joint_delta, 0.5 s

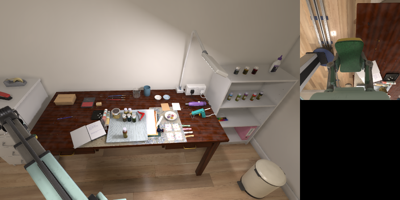R joints -45 96 107 140 0 -96 -45, 544 501 179, 0 0 -100, 100 0 0, 50. Torso joints 589. Base. Camera -89 -188 1004, 75 -11 -65, -11 -99 3

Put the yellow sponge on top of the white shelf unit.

R501500500500501500499499 B499473500
